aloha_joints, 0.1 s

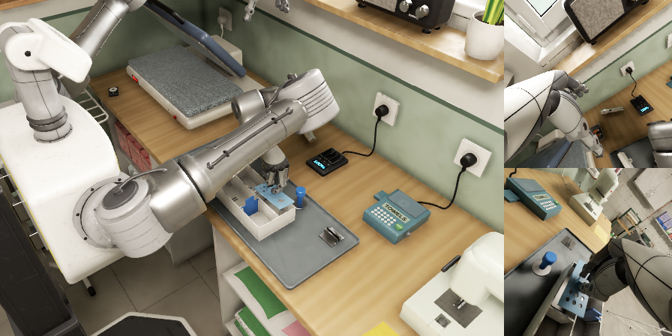R joints 103 26 -110 86 -77 99 -20, 528 -92 111, -12 -9 -99, 0 -100 9, 7, tips 16 38 134, 26 61 135, 7 61 135, -11 46 60. L joints 103 53 -58 100 80 -98 68, 666 113 503, 0 0 -100, -100 0 0, 104, tips 9 10 133, 25 -112 135, 6 -113 135, -11 -113 131. Torso joints 728. Camera -45 -727 938, 46 59 -66, 78 -62 -1
[1.806, 0.918, -1.007, 1.741, 1.391, -1.713, 1.185, 1.00, 0.009, 0.010, 0.133, 0.025, -0.112, 0.135, 0.006, -0.113, 0.135, -0.011, -0.113, 0.131, 1.801, 0.462, -1.923, 1.499, -1.351, 1.728, -0.356, 0.07, 0.016, 0.038, 0.134, 0.026, 0.061, 0.135, 0.007, 0.061, 0.135, -0.011, 0.046, 0.060, 0.728]

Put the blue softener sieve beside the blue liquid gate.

[1.808, 0.917, -1.006, 1.738, 1.392, -1.714, 1.184, 1.00, 0.009, 0.010, 0.133, 0.025, -0.112, 0.135, 0.006, -0.113, 0.135, -0.011, -0.113, 0.131, 1.795, 0.454, -1.935, 1.488, -1.342, 1.715, -0.353, 0.00, 0.018, 0.054, 0.129, 0.024, 0.053, 0.133, 0.006, 0.053, 0.131, -0.011, 0.046, 0.060, 0.727]
